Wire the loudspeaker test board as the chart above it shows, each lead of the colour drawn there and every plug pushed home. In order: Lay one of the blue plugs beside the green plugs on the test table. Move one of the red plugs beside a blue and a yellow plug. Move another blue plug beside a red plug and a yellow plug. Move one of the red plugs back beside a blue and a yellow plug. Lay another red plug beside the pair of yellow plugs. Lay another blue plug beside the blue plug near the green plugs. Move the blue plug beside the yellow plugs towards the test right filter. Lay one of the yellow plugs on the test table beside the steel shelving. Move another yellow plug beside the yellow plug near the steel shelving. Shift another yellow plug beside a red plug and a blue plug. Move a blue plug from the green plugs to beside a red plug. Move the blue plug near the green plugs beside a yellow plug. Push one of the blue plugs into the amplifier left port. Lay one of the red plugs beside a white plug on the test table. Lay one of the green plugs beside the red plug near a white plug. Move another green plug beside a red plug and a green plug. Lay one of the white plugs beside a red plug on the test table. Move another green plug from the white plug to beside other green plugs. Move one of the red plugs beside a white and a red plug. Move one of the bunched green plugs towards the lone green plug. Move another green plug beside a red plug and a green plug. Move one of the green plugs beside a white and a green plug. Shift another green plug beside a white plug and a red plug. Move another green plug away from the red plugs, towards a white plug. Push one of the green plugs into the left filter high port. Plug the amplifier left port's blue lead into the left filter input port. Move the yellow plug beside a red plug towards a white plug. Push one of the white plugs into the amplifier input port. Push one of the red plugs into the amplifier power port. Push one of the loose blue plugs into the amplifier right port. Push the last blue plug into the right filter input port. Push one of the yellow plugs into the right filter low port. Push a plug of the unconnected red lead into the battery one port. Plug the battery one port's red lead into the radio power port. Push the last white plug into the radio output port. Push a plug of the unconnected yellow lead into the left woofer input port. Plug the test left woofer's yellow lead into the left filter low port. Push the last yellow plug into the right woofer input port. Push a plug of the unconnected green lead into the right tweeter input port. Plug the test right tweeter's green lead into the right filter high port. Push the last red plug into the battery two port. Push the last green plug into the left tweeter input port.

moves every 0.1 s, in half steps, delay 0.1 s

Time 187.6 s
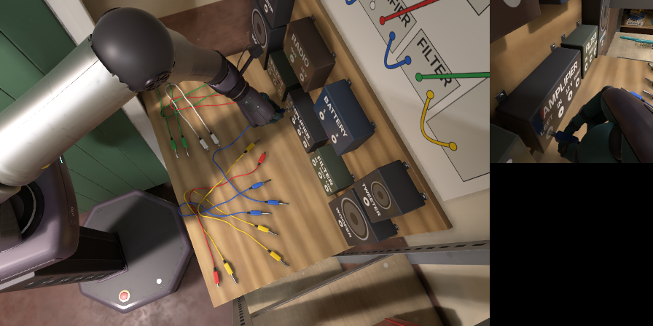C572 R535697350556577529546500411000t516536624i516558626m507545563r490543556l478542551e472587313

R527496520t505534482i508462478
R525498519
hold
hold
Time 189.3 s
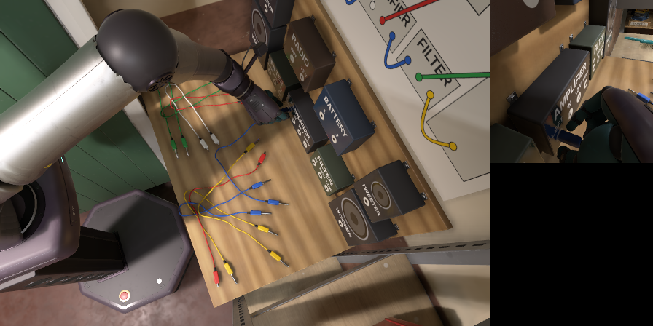C572 R538697352556577530547500412011t514529624i515567626m507543568r490541560l478541554e473587313

R489488494m500500502r500500502l501499504
R478476487m500500502r500500502l501499503
R465466483t501499500
R446458475t500499500m499500502r500500501l500500501
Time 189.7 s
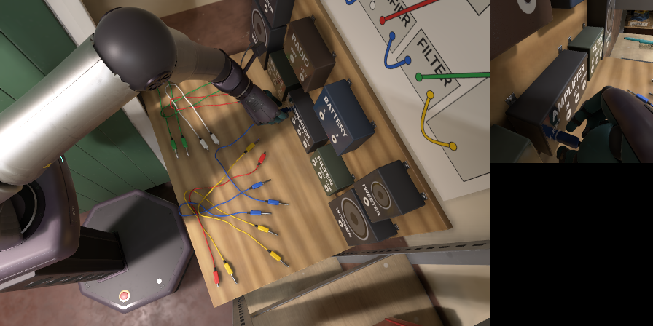C572 R537696351557577530547500412010t515529624i515565626m507543572r490541565l479539559e472586313

R426454472t500499500i500501500r500500501
R408456479500502500500
R399462495500506500500
R399474526500508500500
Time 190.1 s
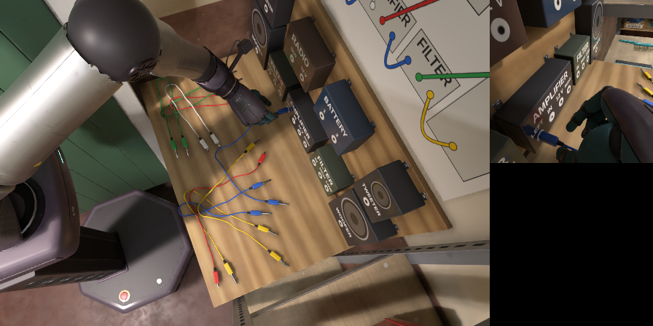C572 R527689347557577530547500412011t515528624i515566626m506543574r490540566l478539560e469577311

R403486554500512500500
R413504576500514500500
R423522584500516500500
R436550581500516500500
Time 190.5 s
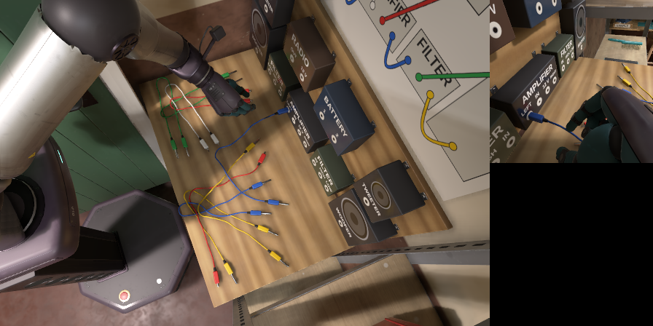C572 R512686353558577527542500409011t515528624i515566626m506543574r490540566l478539560e463575316

R447572569500514500500
R458588553500514500500
R467590540500512500500
R478576526500510498500
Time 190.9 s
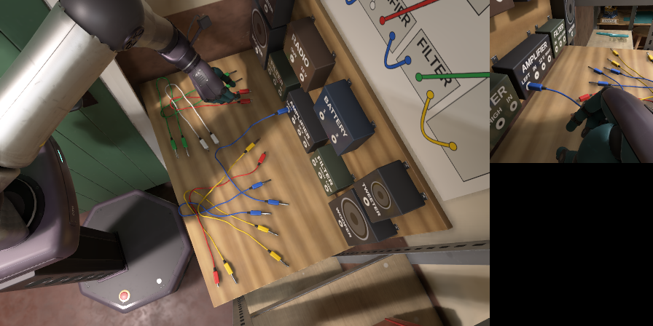C572 R503695365560577522534500406011t515528624i515566626m506543574r490540566l478539560e461587328

R484556517
R490532508
R495514503502502500500
hold
